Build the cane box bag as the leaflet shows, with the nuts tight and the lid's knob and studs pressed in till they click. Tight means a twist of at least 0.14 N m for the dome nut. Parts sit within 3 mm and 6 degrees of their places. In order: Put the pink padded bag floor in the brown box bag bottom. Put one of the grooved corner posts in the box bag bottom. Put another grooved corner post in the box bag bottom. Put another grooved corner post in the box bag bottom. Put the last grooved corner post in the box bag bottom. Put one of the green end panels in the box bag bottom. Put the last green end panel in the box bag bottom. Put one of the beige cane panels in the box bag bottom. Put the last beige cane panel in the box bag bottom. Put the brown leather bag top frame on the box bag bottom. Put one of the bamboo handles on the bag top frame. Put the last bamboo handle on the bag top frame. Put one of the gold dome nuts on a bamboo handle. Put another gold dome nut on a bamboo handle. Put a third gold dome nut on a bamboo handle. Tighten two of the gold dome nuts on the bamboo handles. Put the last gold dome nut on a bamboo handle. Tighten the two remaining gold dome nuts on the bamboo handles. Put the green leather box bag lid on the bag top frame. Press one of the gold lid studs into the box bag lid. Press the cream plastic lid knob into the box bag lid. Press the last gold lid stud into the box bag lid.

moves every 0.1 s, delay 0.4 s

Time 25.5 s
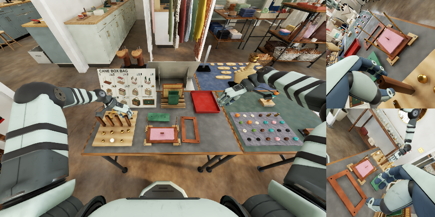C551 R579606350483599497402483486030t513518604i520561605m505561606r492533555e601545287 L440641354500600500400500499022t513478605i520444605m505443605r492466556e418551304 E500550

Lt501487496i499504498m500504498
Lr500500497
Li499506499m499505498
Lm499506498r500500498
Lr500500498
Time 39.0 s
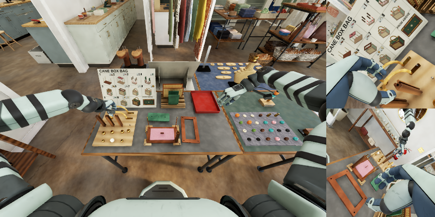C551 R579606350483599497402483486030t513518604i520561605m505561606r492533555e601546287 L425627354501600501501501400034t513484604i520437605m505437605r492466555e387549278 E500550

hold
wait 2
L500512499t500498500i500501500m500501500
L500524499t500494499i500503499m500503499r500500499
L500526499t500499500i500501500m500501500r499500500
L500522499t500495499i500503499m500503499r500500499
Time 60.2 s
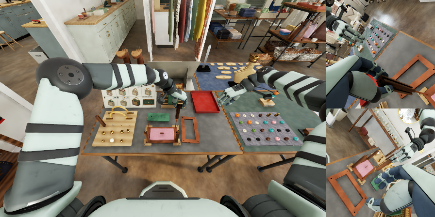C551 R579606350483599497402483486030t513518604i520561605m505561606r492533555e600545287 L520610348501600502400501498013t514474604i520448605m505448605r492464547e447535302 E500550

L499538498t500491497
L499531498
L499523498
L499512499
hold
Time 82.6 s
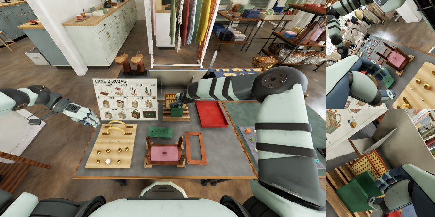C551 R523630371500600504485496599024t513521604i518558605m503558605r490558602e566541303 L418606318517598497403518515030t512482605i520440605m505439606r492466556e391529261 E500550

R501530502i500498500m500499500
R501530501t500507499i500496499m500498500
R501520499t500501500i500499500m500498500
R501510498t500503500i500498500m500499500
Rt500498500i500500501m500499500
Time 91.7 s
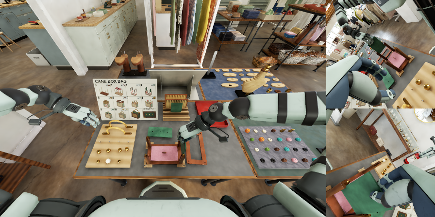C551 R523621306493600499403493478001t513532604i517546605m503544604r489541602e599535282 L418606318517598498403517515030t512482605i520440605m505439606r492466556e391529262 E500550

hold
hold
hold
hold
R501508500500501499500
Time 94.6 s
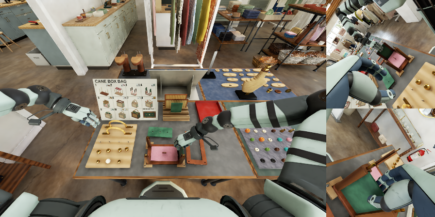C551 R523641306494600498402494479019t512523605i518555605m503555605r489555602e596546293 L418606318517598498403517515030t512482605i520440605m505439606r492466556e391529262 E500550

R501483499
R501467500500501500500t500499500i500501500m500501500
R500461507500505500500t500498500i500502500m500502500r500502500
R500463517500511500500
R501477532500520500500
R501493543500527500500e500504503
R500501549500530499500e496507510
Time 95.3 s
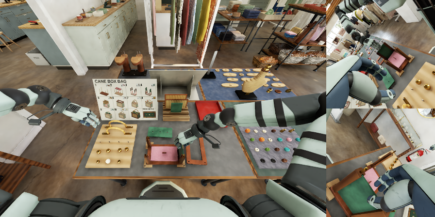C551 R523634306494600499402494480020t513523605i518556605m503555606r489556602e597542289 L418606318517598497403517515030t512482605i520440605m505439606r492466556e391529262 E500550

R500502549500530499500
R500503548501530500500
R500504548501530500500
R501505548501530499500
R501505548501530499500
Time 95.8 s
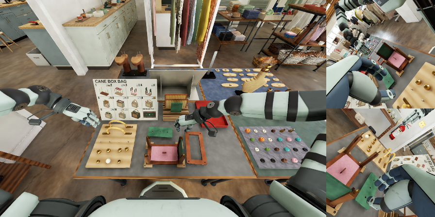C551 R523625325494600500402495520023t512521605i518558606m503557606r489558602e598539287 L418606318517598498403517515030t512482605i520440605m505439606r492466556e391529262 E500550

R500505548501530499500
R500505548500530499500
R500506548501530499500e466513522
R500505547501530499500
R501504540501526500500
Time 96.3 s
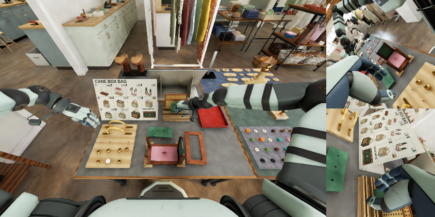C551 R523627352496600503428495570023t512521605i518558606m503557606r489558602e588541295 L418606318517598498403517515030t512482605i520440605m505439606r492466556e391529262 E500550

R500503530501519500500
R501501515500510499500
R501500503
R502499499501501500500
hold
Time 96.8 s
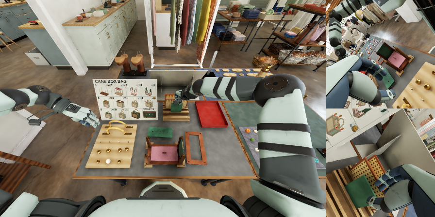C551 R523630378499600504475496597023t512521605i518558606m503557606r489558602e570547306 L418606318517598498403517515030t512482605i520440605m505439606r492466556e391529262 E500550

hold
R501511500t500503500i500498500m500498500r500498500
R501522501t500504499m500498499r500497500
R501524501t501508498i500495499m500497499
R501520500t500501500i500499500m500499500
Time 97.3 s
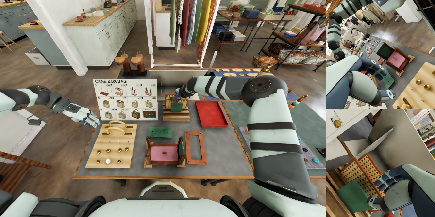C551 R523630383500600504485496599023t512521605i518558606m503557606r489558602e565548307 L418606318517598498403517515030t512482605i520440605m505439606r492466556e391529262 E500550

R502515499t500504499i500497499m500499500
R501511499t500506499i500496499m500498500
R501506499t500498501i500501500m501500500
Ri500502501m500501500
Rm500501500
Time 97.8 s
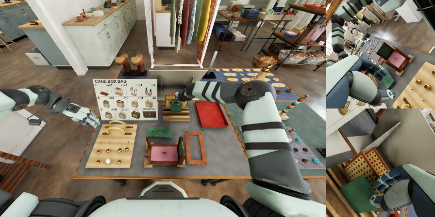C551 R524640383500600504485496599015t513527603i518554605m503555605r489556602e564554309 L418606318517598498403518515030t512482605i520440605m505439606r492466556e391529262 E500550

Rt500500501i500499500m500499500r500498500
Rt500505500i500495500m500496500r500495500
Rt500506500i500494500m500496500r500495500
Rt500507499i500495500m500495500r500494500
Rt500506500i500494500m500495500r500494500
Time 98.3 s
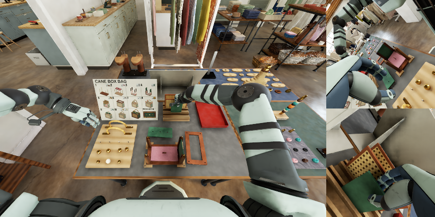C551 R524643383500600504485496599017t513525605i518555605m503555605r489555602e563557310 L418606318517598498403518515030t512482605i520440605m505439606r492466556e391529262 E500550

Rt500505500i500494500m500495500r500494500
Rt500501500m500495500r500494500
Rt500499499i500499499m500495500
Rt500503499i500497499m500499500r501497500
Rt500509497i500495498r501496500
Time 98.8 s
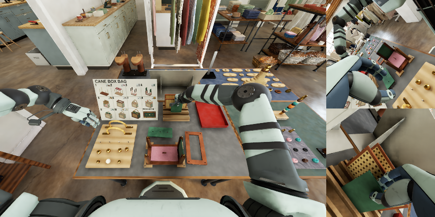C551 R524643383500600504485496599004t513532605i518548606m503549605r489548602e563556310 L418606318517598498403518515030t512482605i520440605m505439606r492466556e391529262 E500550

Rt501514496i499493498m500500499
Rt501515495i499491497m500498498r500497499
Rr500496498
Rm500498499
hold
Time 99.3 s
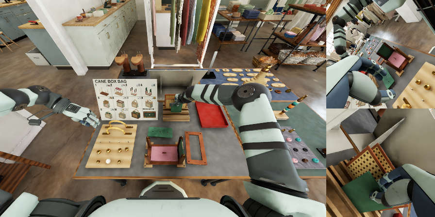C551 R524643383500600504485496599001t513531605i518546606m503545605r490542603e563556310 L418606318517598498403518515030t512482605i520440605m505439606r492466556e391529262 E500550

Rr501496498
hold
R501496499
R501482499
R501464499
R501449499
R500442497500499500500e503471488
R497442492500496500500e505471486
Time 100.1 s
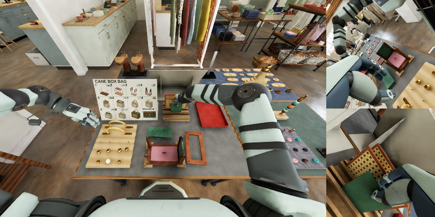C551 R524643383500600504484496599000t513533605i518546606m503545605r489541603e563556310 L418606318517598498403518515030t512482605i520440605m505439606r492466556e391529262 E500550

R493449485500492500500e506472485
R484466469500483499500e512477484
R476485454500474499500
R472492447500470500500
R471493446500470499500
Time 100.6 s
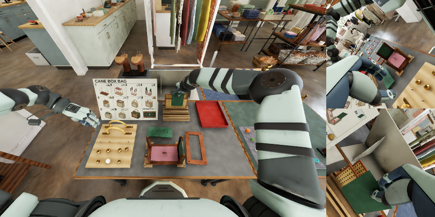C551 R523616382500600505482495598000t513533605i518546606m503545605r489541602e566541304 L418606318517598498403518515030t512482605i520440605m505439606r492466556e391529262 E500550

R470493446500470499500t499513496m500499500
R470493446500469500500
R471493446500469500500e507497495
R472493447500470500500
R472495448501470501500
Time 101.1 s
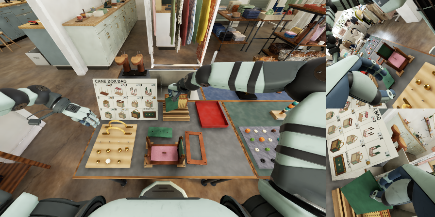C551 R510606359499600505440495580000t513533605i518546606m503545605r489541602e574530295 L418605318517598498403517515030t512482605i520440605m505439606r492466556e391529262 E500550

R471497447501470501500
R471498446500470500500
R472499448500471500500
R477502457501475501500
R483504468500481501500
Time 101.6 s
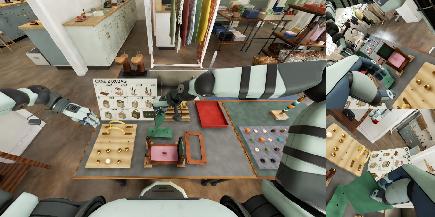C551 R493603330497600506406495534000t513533605i518546606m503545605r489541602e576527292 L418606318517598498403518515030t512482605i520440605m505439606r492466556e391529262 E500550

R492502482500490500500
R499500493500497500500
hold
hold
hold
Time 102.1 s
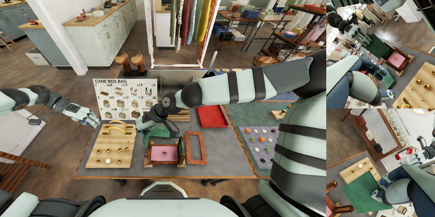C551 R479603306494600505401495485000t513533605i518546606m503545605r489541602e568526293 L418606318517598498403518515030t512482605i520440605m505439606r492466556e392529262 E500550

hold
R500502499499497499500
R499505499499495498500
R499508500
R500510500500499499500
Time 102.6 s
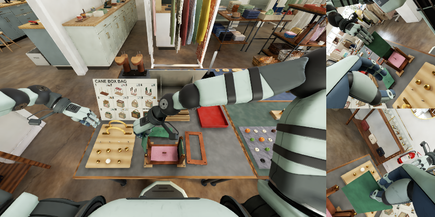C551 R478603304494600505402495483000t513533605i518546606m503545605r489541602e568525293 L418606318517598498403517515030t512482605i520440605m505439606r492466556e391529262 E500550

R501510499e498508507
R502509498
R502505498
R501501499
hold
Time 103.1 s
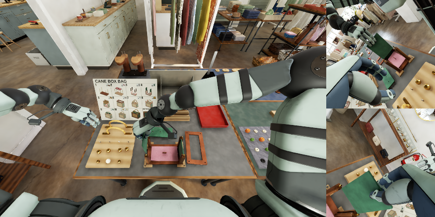C551 R478608304496600504403497478000t513533605i518546606m503545605r489541602e565527295 L418606318517598498403518515030t512482605i520440605m505439606r492466556e392529262 E500550

hold
hold
hold
R501500500
R501501500
R501502499
